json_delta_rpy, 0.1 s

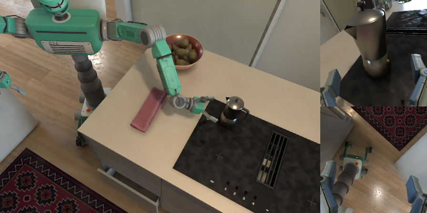R 469 -194 187, 0 0 -100, 0 -100 0, 116. L 477 858 126, -4 94 -35, 100 4 0, 116. Base. Camera 1167 599 1166, -56 -2 -83, -4 100 0

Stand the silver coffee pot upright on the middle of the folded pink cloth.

{"left": {"position": {"x": -0.7, "y": 13.1, "z": -1.4}, "rotation": {"roll": 0.2, "pitch": 0.2, "yaw": -0.1}}}
